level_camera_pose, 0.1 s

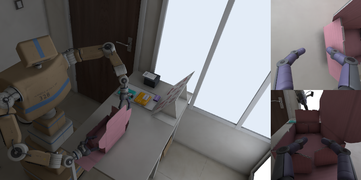R -122 1220 848, 69 6 72, 72 1 -69, 34, tips 0 -29 146, 0 21 145. L 44 1191 1097, 13 89 -43, -61 -28 -75, 54, tips 0 35 146, 0 -35 146. Base. Camera 1297, 7 66 74, 100 -10 0
R470805462569506572572501431034t500500500i500500500 L511798524513589457439472425054t500500500i500500500 B500500500

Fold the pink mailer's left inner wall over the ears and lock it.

R469807462569506572572503431041i500507501 L507796517511586450438467429054
